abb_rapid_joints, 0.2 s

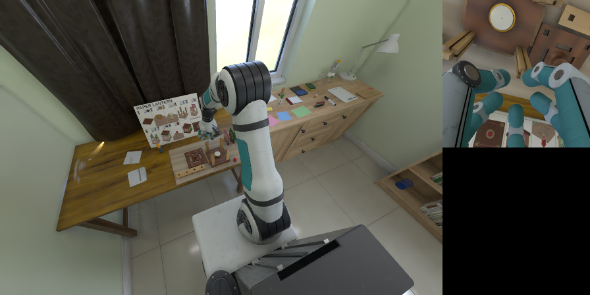R joints 0 30 104 4 46 -58, 592 12 931, 1 5 -100, 57 82 4, 32, tips 0 -24 146, 23 -7 147, 14 19 146, -14 19 147, -22 -7 146. Torso joints 683. Base. Head -22 53. Camera 11 159 1621, 56 -22 -80, -37 -93 0
MoveAbsJ [0.2,30.2,103.8,4.0,45.6,-58.1], vmax, fine, tool0;
g_MoveTo 31.9;
Set_thumb [0.0,-24.0,146.3];
Set_index [23.0,-7.4,146.7];
Set_middle [14.4,19.5,146.4];
Set_ring [-13.9,19.1,146.6];
Set_little [-22.2,-7.4,146.4];
Set_torso [682.9];
Set_base [0.0,0.0,0.0];
Set_head [-21.8,53.2];

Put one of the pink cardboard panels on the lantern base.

MoveAbsJ [0.3,30.1,103.7,4.0,46.0,-58.2], vmax, fine, tool0;
g_MoveTo 31.4;
Set_thumb [0.0,-23.8,146.3];
Set_index [23.6,-7.7,146.3];
Set_middle [14.1,19.3,146.2];
Set_ring [-13.6,19.4,145.8];
Set_little [-22.7,-7.8,146.5];
